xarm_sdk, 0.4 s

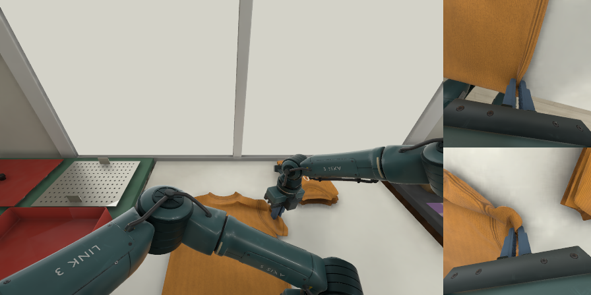R 523 -184 796, -3 11 -99, 34 -93 -12, 7. L 245 -164 794, 0 11 -99, -1 -99 -11, 8. Base. Head 0 35. Camera 117 0 1357, 82 0 -57, 0 -100 0
right.set_servo_cartesian([523.4, -184.3, 795.6, -173.3, -0.7, 20.0])
right.set_gripper_position(50)
left.set_servo_cartesian([245.2, -164.0, 793.5, -173.9, -0.1, -0.4])
left.set_gripper_position(61)
base.move(0.0, 0.0, 0.0)
head.move(-0.1, 35.0)

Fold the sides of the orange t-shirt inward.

right.set_servo_cartesian([522.4, -181.8, 792.4, -172.5, -0.5, 20.0])
right.set_gripper_position(11)
left.set_servo_cartesian([245.2, -159.3, 791.5, -172.7, -0.1, -0.4])
left.set_gripper_position(65)
base.move(0.2, 0.0, 0.0)
